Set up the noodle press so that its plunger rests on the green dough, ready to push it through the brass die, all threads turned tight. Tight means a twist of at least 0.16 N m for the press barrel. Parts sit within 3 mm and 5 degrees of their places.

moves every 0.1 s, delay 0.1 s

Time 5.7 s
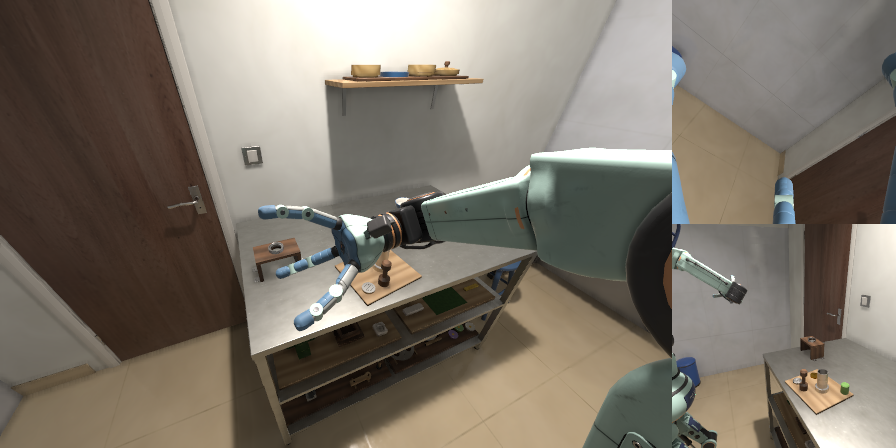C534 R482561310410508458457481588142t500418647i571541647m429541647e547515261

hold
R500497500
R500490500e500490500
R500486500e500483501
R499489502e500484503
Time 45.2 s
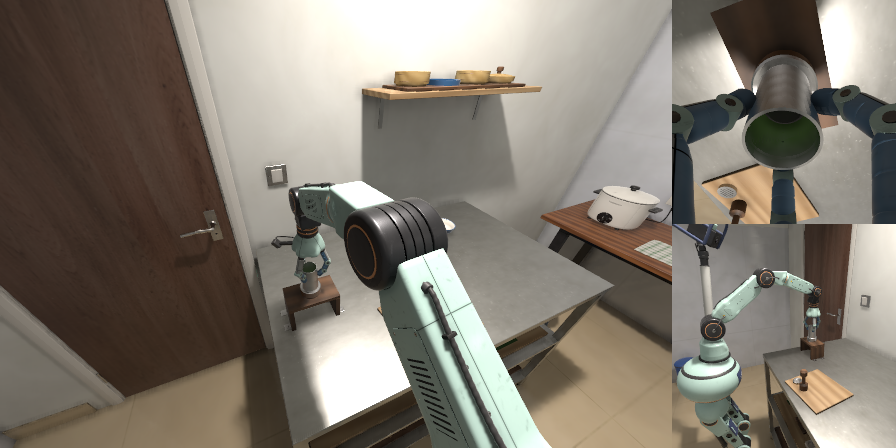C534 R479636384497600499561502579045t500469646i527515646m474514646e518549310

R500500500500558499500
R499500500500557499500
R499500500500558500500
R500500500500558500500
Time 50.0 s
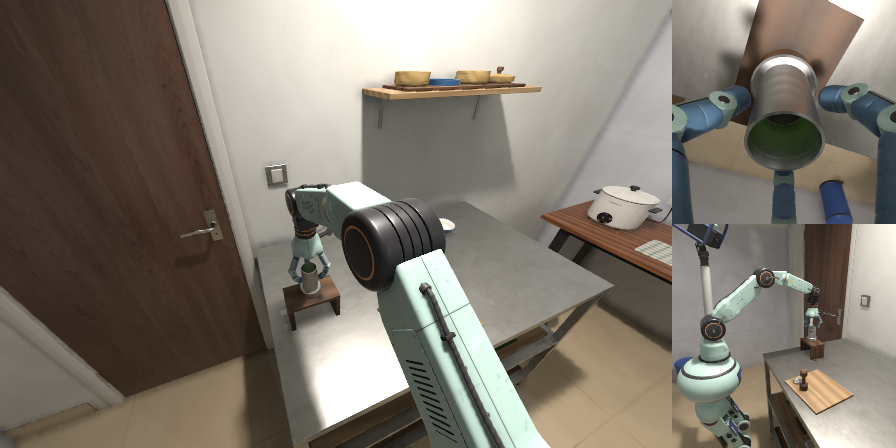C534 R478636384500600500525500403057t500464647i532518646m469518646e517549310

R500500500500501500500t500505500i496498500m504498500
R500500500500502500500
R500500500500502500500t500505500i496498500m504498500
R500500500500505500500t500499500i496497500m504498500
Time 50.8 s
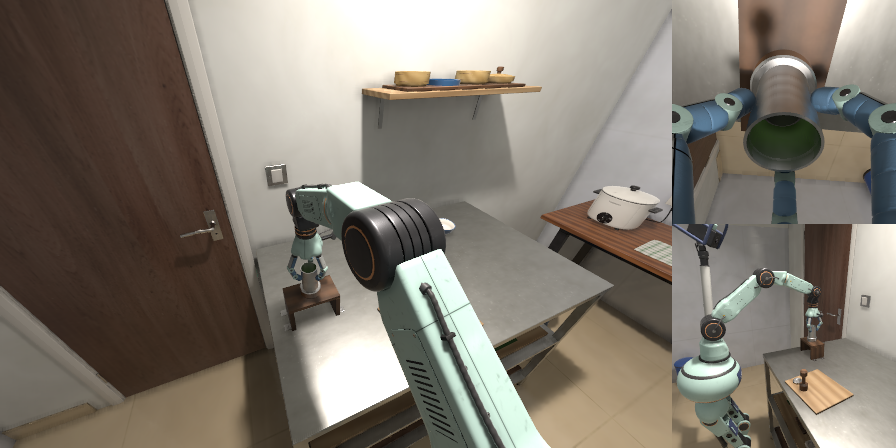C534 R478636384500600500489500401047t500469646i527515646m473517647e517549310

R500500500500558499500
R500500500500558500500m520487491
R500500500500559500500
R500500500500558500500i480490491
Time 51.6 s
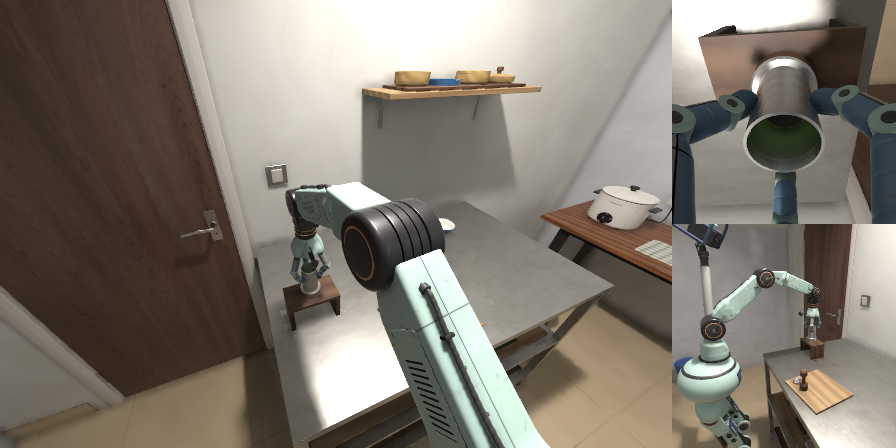C534 R478636384500600500405500530045t500470646i527514646m474517646e517549310

R500500500500558499500
R500500500500558499500
R500500500500559500500
R500500500500559500500
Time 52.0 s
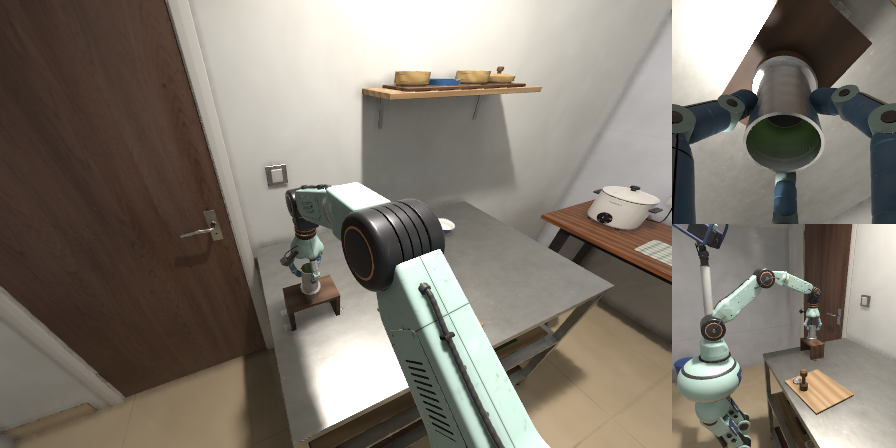C534 R478636384500600500463500593045t500470646i527514646m474517646e517549310

R501500500500558500500
R500500500500558499500
R500500500500558499500
R501500500500557500500
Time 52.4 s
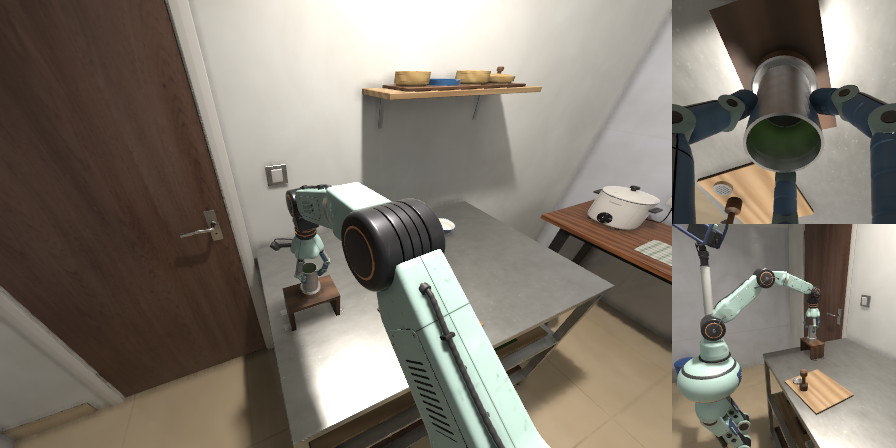C534 R478637384500600500549500587045t500470646i527514646m474517646e517549310

R501500500500559500500
R500500500500559499500
R500500500500558499500i480491492
R500500500500558500500
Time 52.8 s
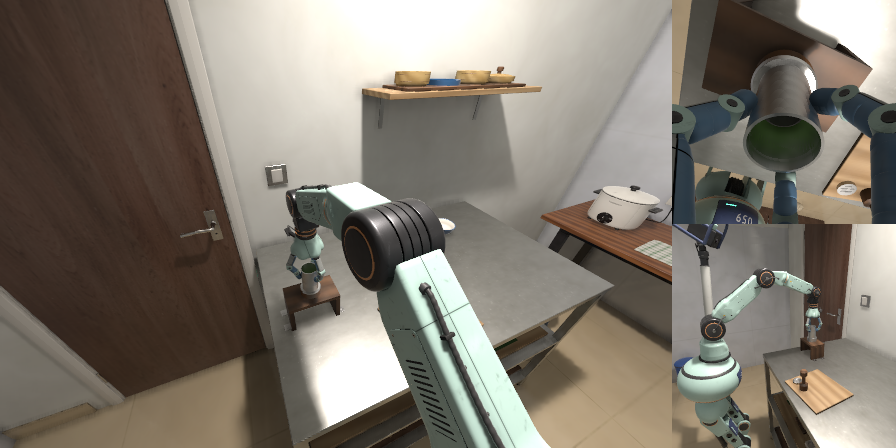C534 R478637384500600500599500517045t500470646i527514646m474517646e517549310

R500500500500558500500
R500500500500555499500
R500500500500543499500
R500500500500527500500
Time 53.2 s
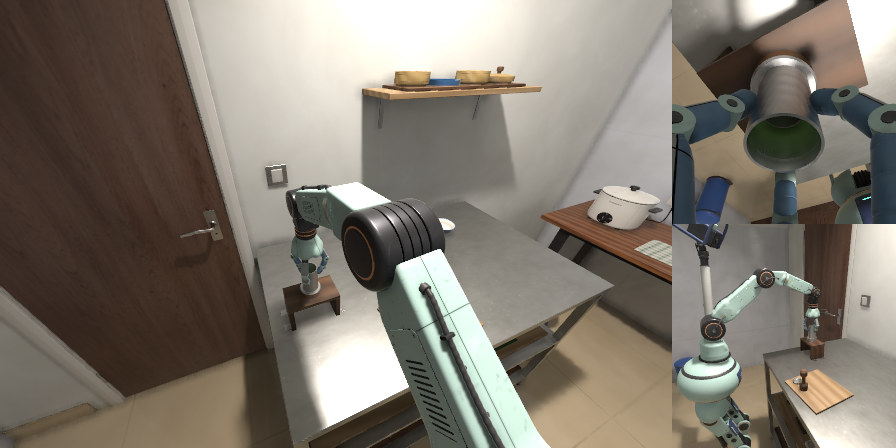C534 R478637384500600500578500438045t500470646i526514646m474517646e517549310

R500500500500514500500
hold
hold
R500499500500499500500t500512495i485493494m515489494
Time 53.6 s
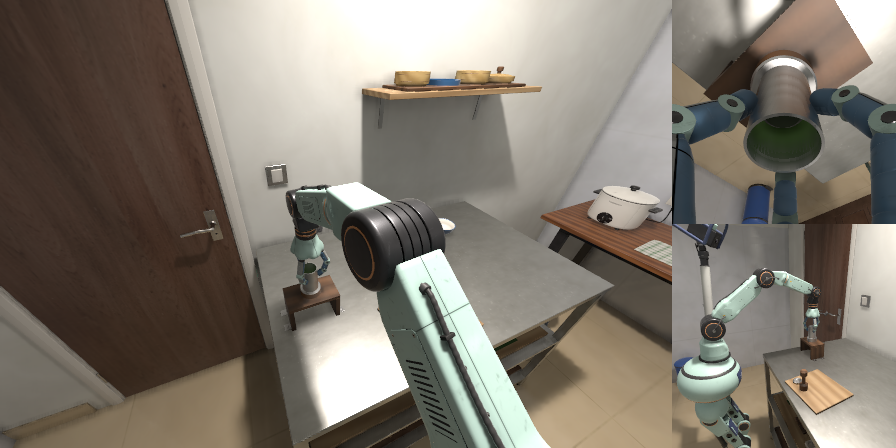C534 R478637384500600500566500425045t500470646i526514646m474517646e517549310

R500499500500498500500t500504499i495498499m505496499
R500500500500498500500t500499500i501500500m499501500
R500500499500495500500t500497500i503501500m498502500
R500500499500483500500t500496500i504502500m497502500
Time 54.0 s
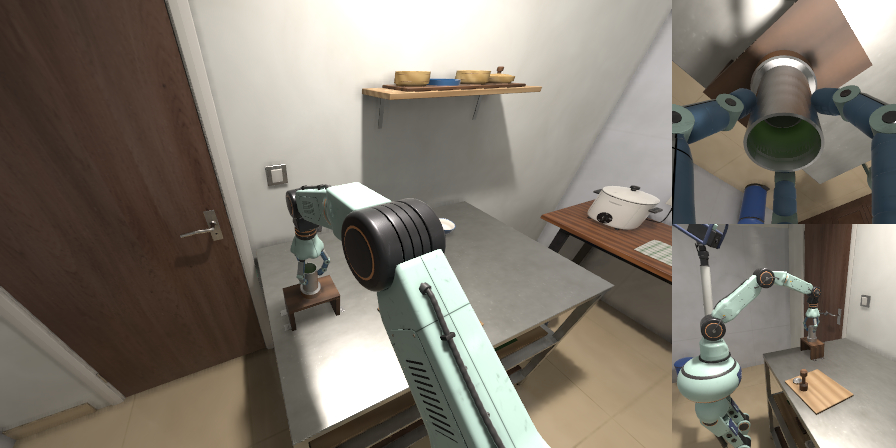C534 R478637384500600501568500427048t500468647i528515646m472517647e517549310

R500500500500469500500
R500500500500455500500m499501500
R500500500500446500500t500499500i501501500m499500500
R500500500500443501500t500499500
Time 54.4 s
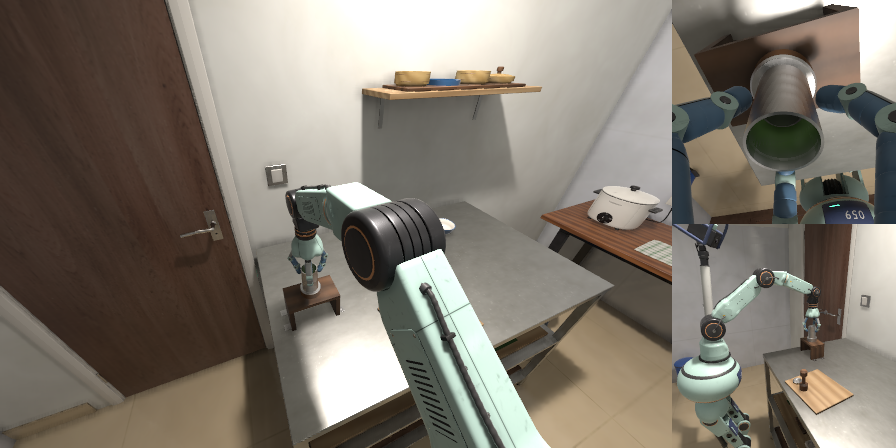C534 R478637384500600501599500483055t500465647i531517646m470519647e517549310

R500500500499442501500t500499500m499499500
R500500500500442500500
R500500500500442500500i500501500m499500500
R500500500500441501500
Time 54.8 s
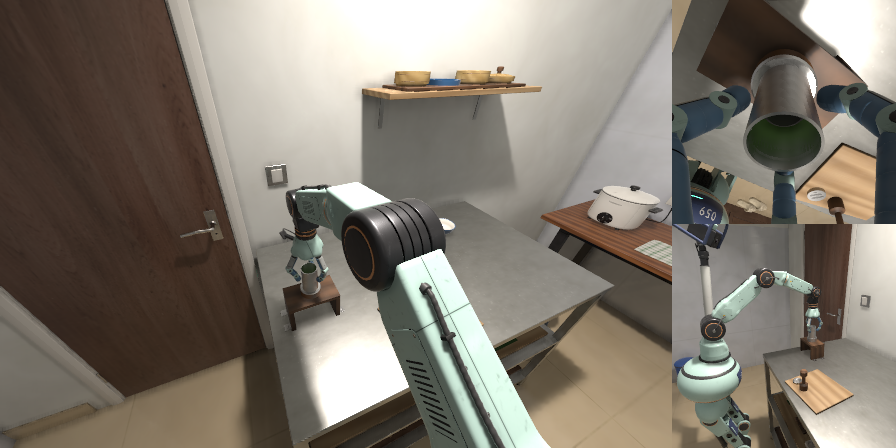C534 R478637383500600500582500557056t500464647i531517646m469518647e517549310

R500500500500442501500
R500500500500442500500
R500500500500442500500
R500500501500442501500
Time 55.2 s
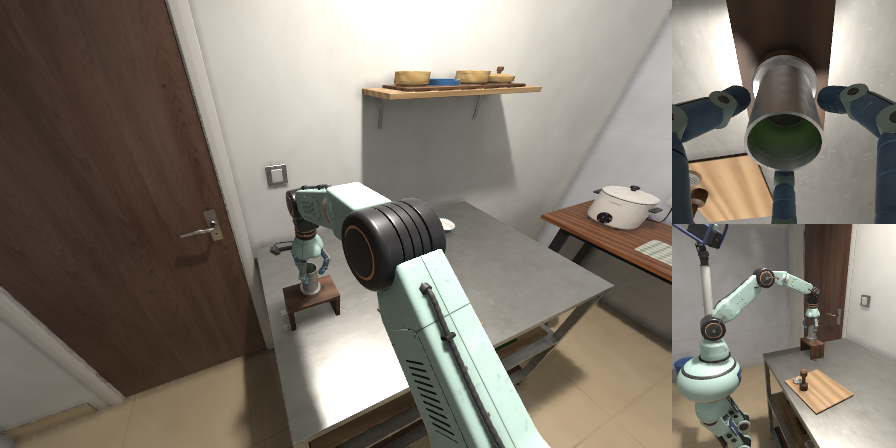C534 R478637383500600500508500600056t500464647i531518646m469518647e517549310

R500500500500442501500
R500500500500441500500
R500500500500441500500
R500500500500443500500
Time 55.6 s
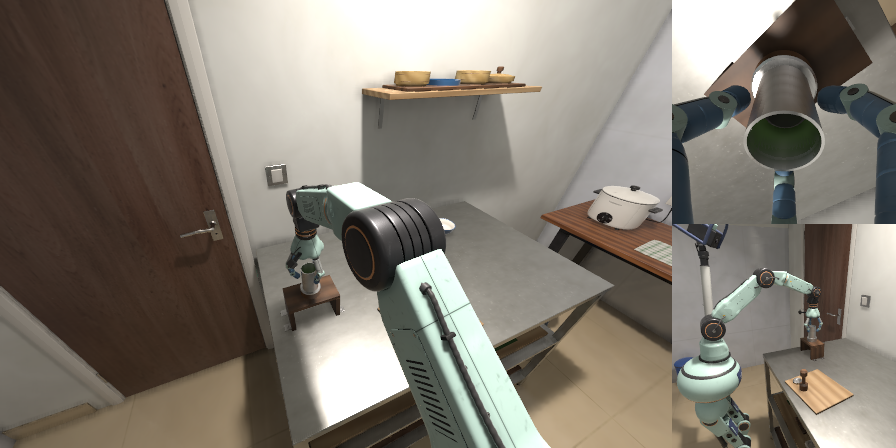C534 R478637384500600500427500568056t500464647i531518646m469518647e517549310

R500500500500443500500
R500500500500442500500
R500500500500441501500
R500500500500442501500
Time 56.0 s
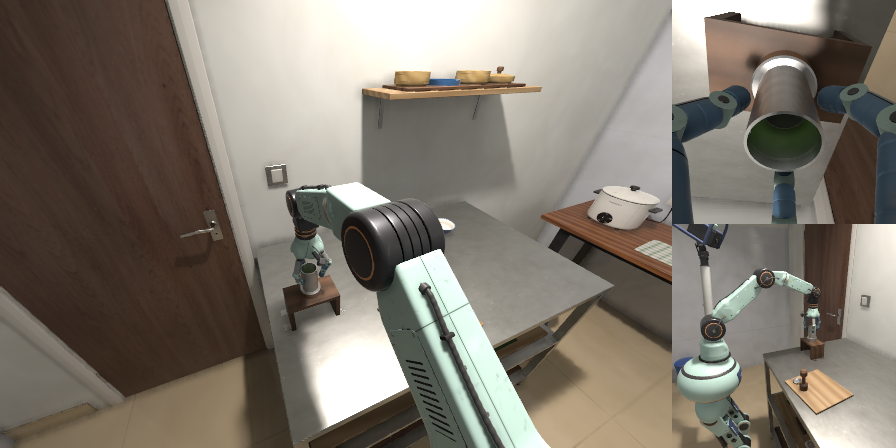C534 R478637384500600500401500486056t500464647i531518646m469518647e517549310

R500500500500443500500
R500500500500443500500
R500500500500441500500
R500500500500442501500
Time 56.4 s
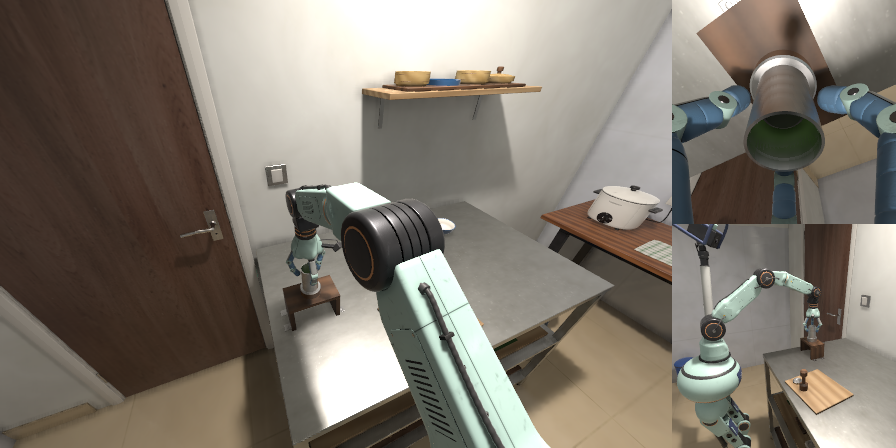C534 R478637384500600500448500415056t500464647i531518646m469518647e517549310

R500500500500445501500
R500500500500457500500
R500500500500473500500
R500500500500488500500
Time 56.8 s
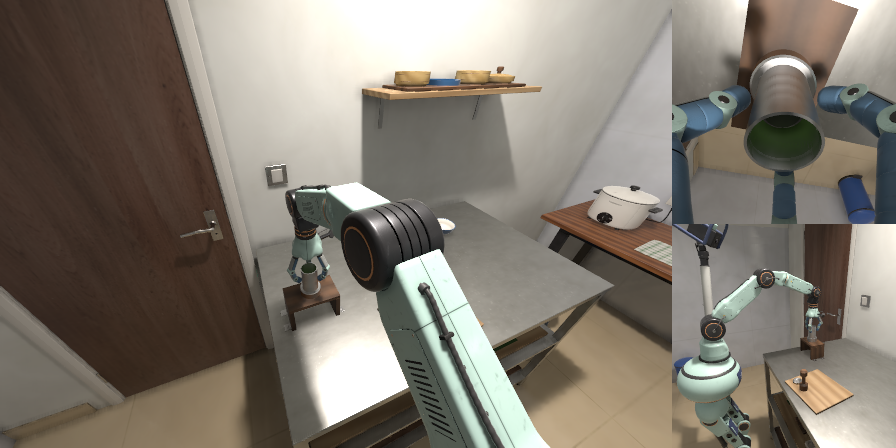C534 R478637384500600500521500402056t500464647i531518646m469518647e517549310

hold
hold
Rt500505500i496497500m504497500
R500500500500502500500
R500500500500503500500t500505500m504497500
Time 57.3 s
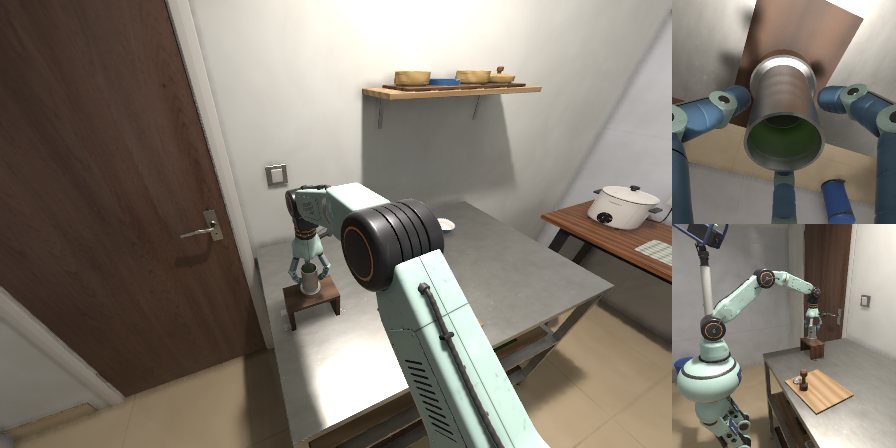C534 R478637384501600500523500403052t500466647i529517646m470517647e517549310

R500500500500505500500t500502500i496498500m504498500
R500500500500517500500t500503499i496498499m504498499
R500500500500531500500t500510497i488494496m512493496
R500500500500544500500t500516494i481489491m519489491
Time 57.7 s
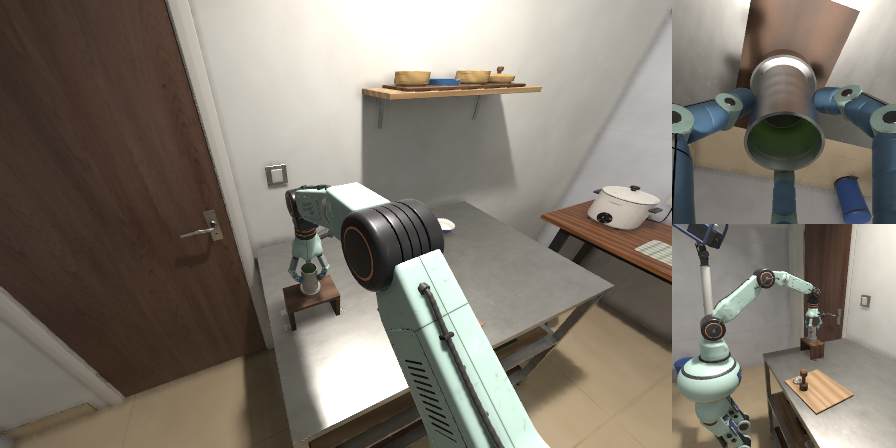C534 R478637384500600500510500401048t500468647i528516647m473516647e517549310

R500500500500553500500t500517494i479489491m520488491
R500500500500557499500
R500500500500558499500
R500500500500559499500
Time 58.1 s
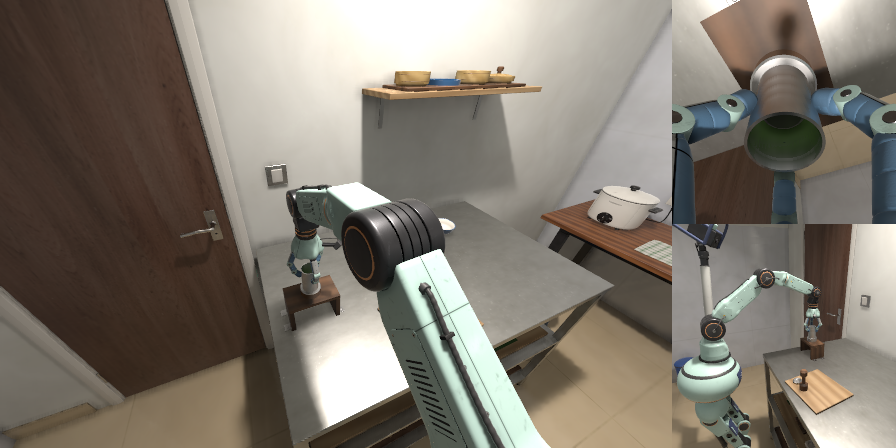C534 R478637384500600500430500428045t500470646i527515646m474516646e517549310

R500500500500558500500
R500500500500559500500
R500500500500558499500
R500500500500558499500
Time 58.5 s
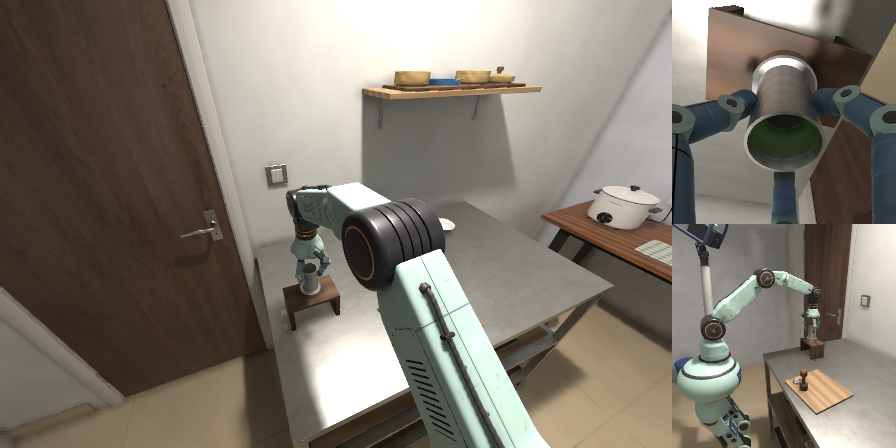C534 R478637384500600500400500499045t500470646i527515646m474516646e517549310

R500500500500558500500
R500500500500558500500
R500500500500558500500
R500500500500558499500
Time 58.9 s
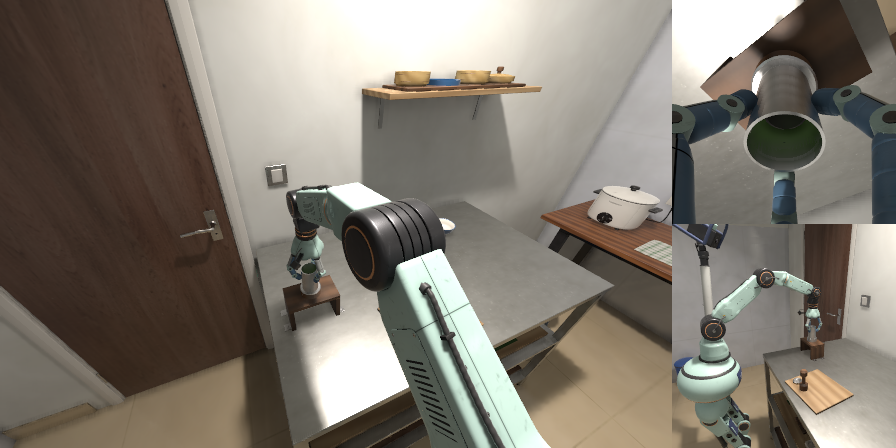C534 R478637384500600500435500576045t500470646i527515646m474515646e517549310

R500500500499558499500
R500500500500558500500
R500500500500558500500
R500500500500558500500
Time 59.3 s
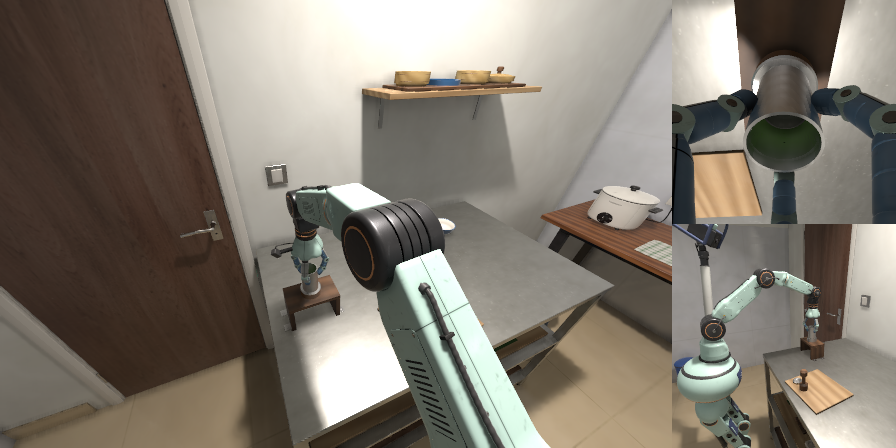C534 R478637384500600500519500598045t500470646i527515646m474515646e517549310

R500500500500559500500
R500500500500558499500
R500500500499558499500
R500500500500558500500
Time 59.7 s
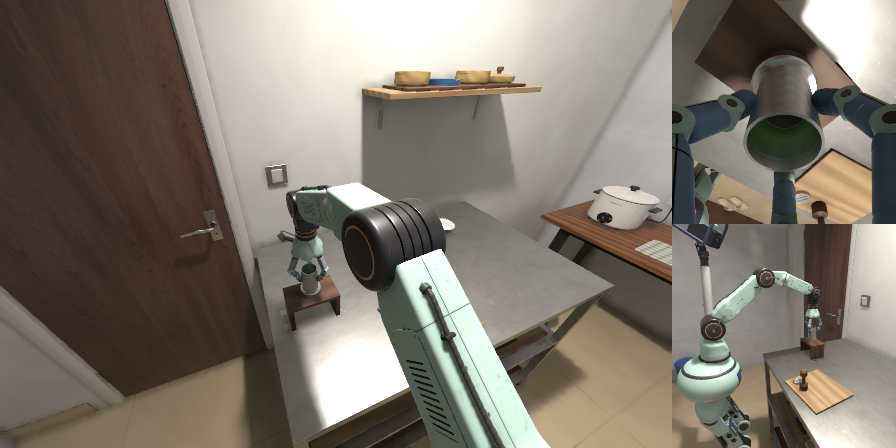C534 R478637384500600500588500547045t500470646i527515646m474515646e517549310

R500500500500557500500m519487491
R500500500500558500500
R500500500500556499500
R500500500500543499500
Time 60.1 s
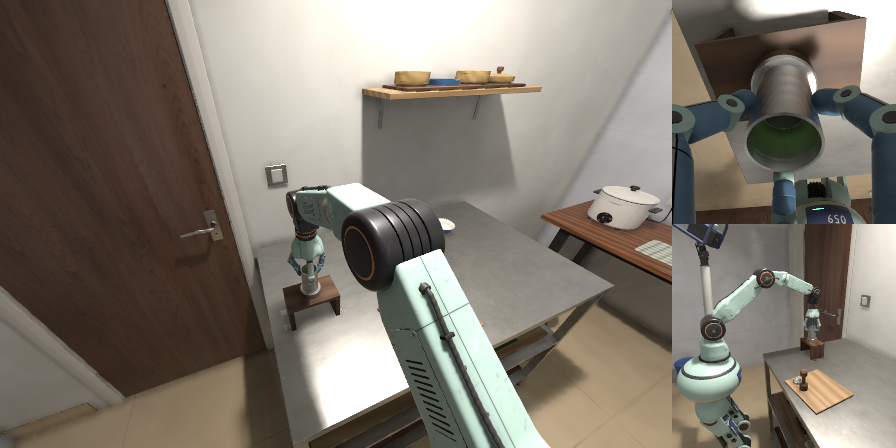C534 R478637384500600500592500462045t500470646i527515646m474515646e517549310

R500500500500526500500
R500500500500513500500
hold
hold
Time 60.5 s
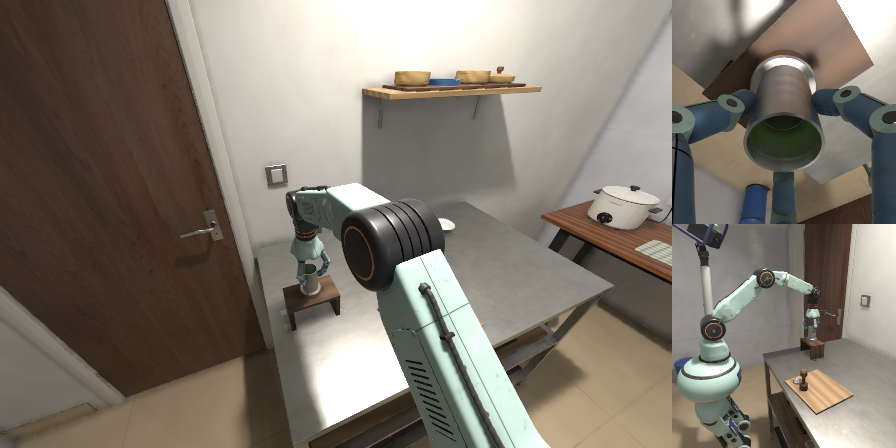C534 R478638384500600500566500425045t500470646i527515646m473515646e517549310

R500499500500499500500t500512496i484492494m515491494
R500499500500498500500t500504499i495497499m505497499
R500500500500498500500t500499500i501500500m499501500
R500500500500495500500t500497500i503501500m498502500
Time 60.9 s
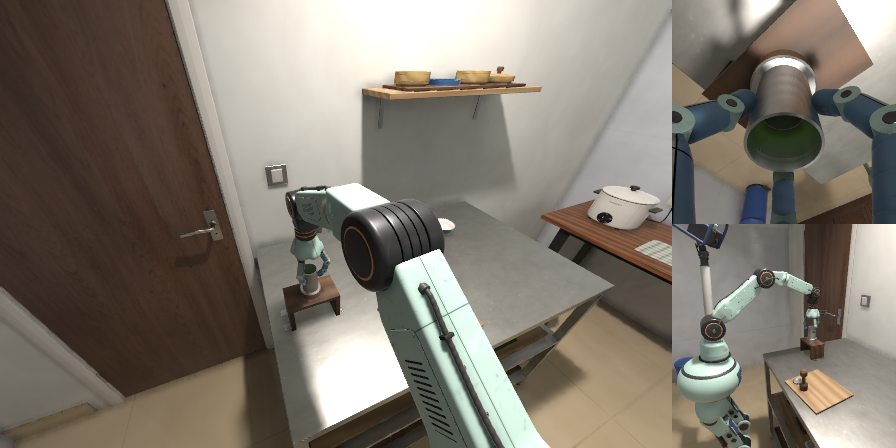C534 R478637384500600500567500426047t500469646i527516646m472515647e517549310

R500500500500483501500t500496500i504502500m497502500
R500500500500469501500
R500500500500455500500i501501500
R500500500500446500500t500499500i501500500m499501500
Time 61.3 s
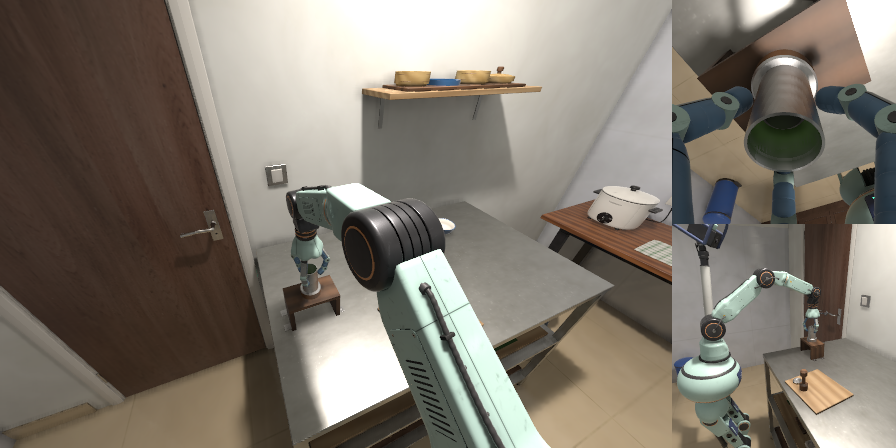C534 R478637384500600500588500453054t500465647i531518646m470517647e517549310

R500500500500443500500t500499500
R500500500500443501500i501500500
R500500500500442501500
R500500500500442500500
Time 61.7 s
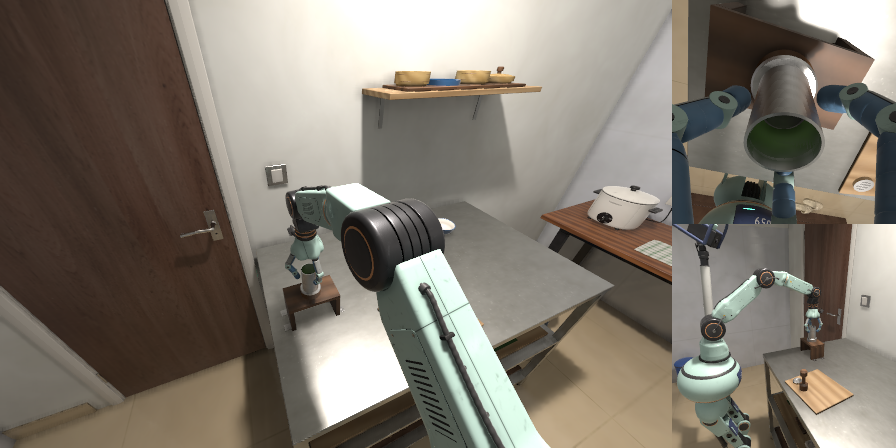C534 R478637384500600500596500527056t500464647i531518646m469518647e517549310

R500500500500442500500
R500500500500443501500
R500500500500450501500
R500500500500460500500
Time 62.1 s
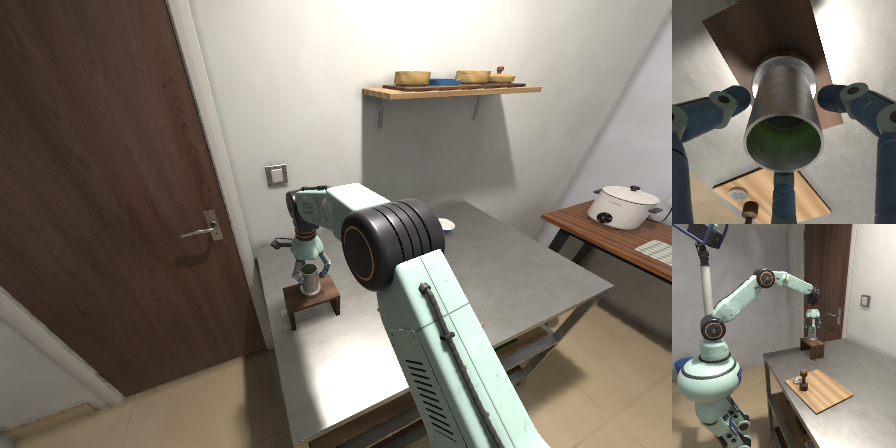C534 R478637384500600500540500592056t500464647i532518646m469518647e517549310

R500500500500477500500
R500500500500492500500
hold
hold
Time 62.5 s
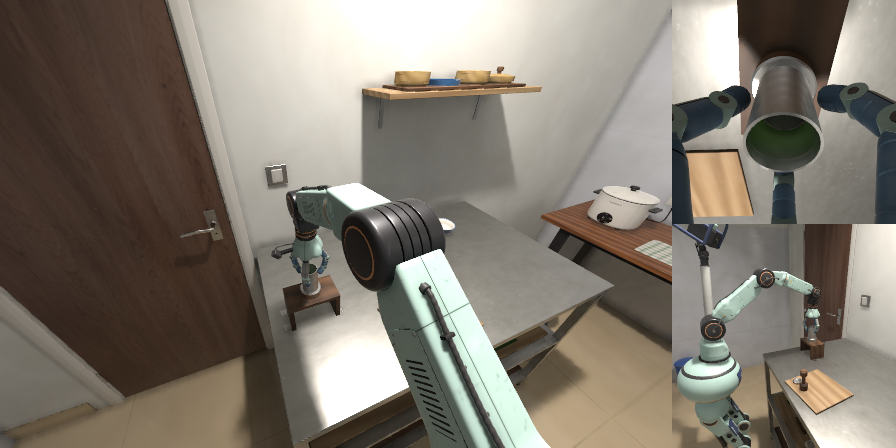C534 R478637384500600500502500600056t500464647i532518646m469518647e517549310

R500500500500501500500t500505500i496498500m504497500
R500500500500502500500
R500500500500503500500t500505500i496498500m504498500
R500500500500505500500t500501500i496498500m501500500
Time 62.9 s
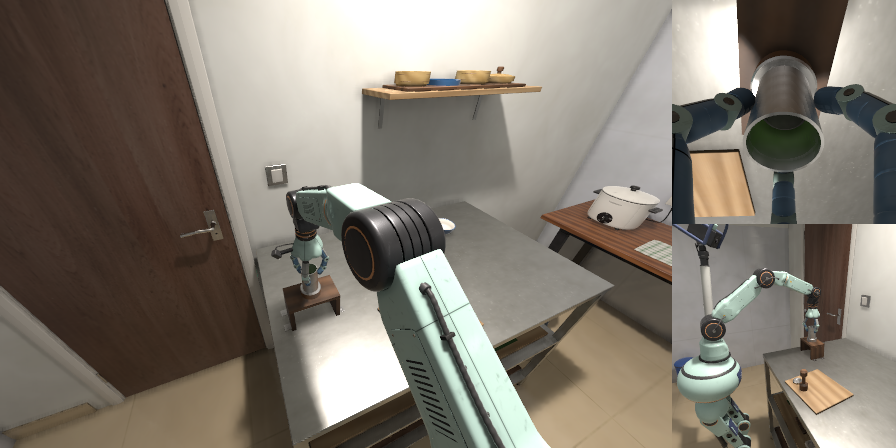C534 R478637384500600500505500600049t500468647i528516646m472516647e517549310

R500500500500517500500i499500500
R500500500500531500500t500507498i492496498m509494497
R500500500500545499500t500514495i485492494m516489493
R500500500500551499500t500518493i479489490m521486490
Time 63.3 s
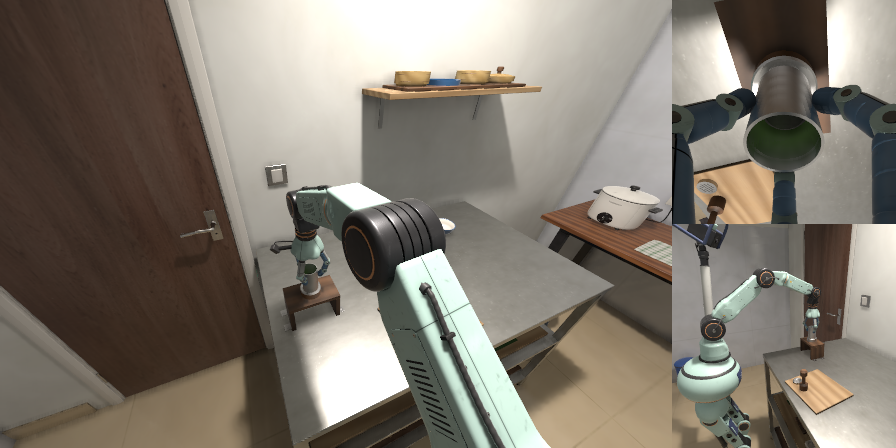C534 R478637384500600500539500592047t500469647i528515647m473516647e517549310

R500500500500543500500i479489491
R501500500500531500500t500516494
R501499500500526500500
R500499500500525500500
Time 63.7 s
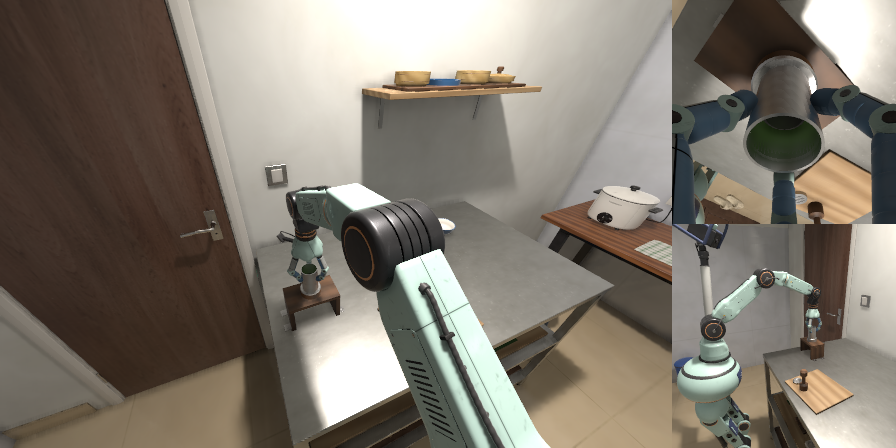C534 R478638384500600500586500550045t500470646i527515646m473515646e517549310

R500499500500525500500
R500499499500525500500
R500500499500525500500
R500500500500524499500
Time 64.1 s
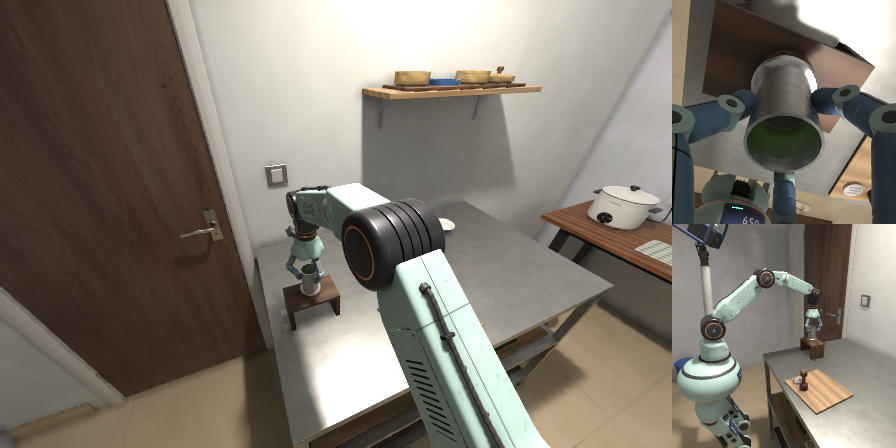C534 R478638383500600500598500519045t500470646i527514646m474516646e517549310

R500499500500525499500
R500499500500525500500i478492491
R500500500500525500500m518485491
R501500500500525500500
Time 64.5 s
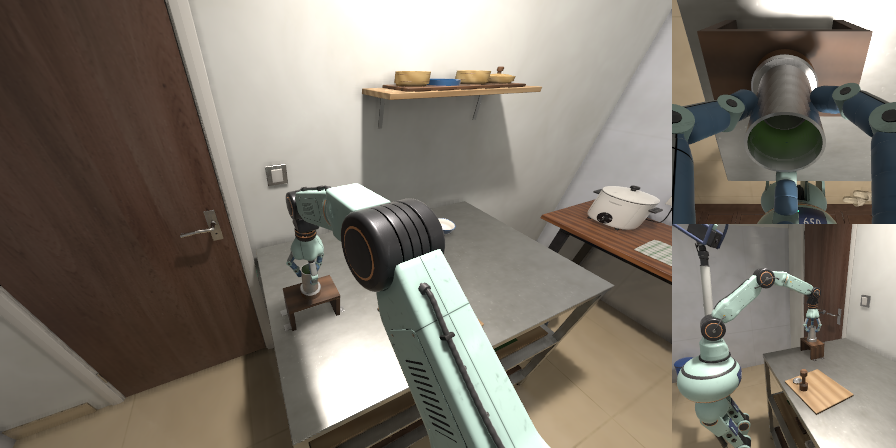C534 R478638384500600500598500482045t500470646i528514646m475517646e517549310

R501499500500519500500
R500500500500496500500i476495491m515481491
Ri475498491m513479491
hold
